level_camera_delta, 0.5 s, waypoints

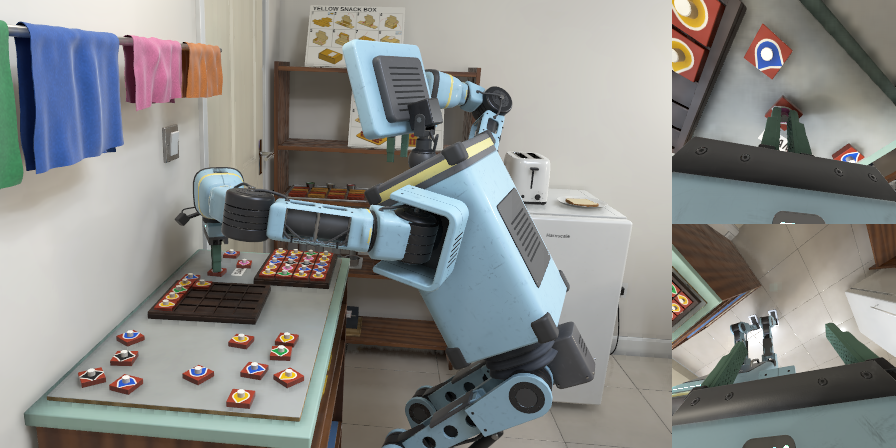R 194 259 1730, 0 100 0, 43 0 90, 110. L -289 501 1374, 0 100 0, -32 0 95, 11. Base. Camera 1392, 1 27 96, 100 -3 0

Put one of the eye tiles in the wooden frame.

R500500500 L499462482500532500489 B500500500
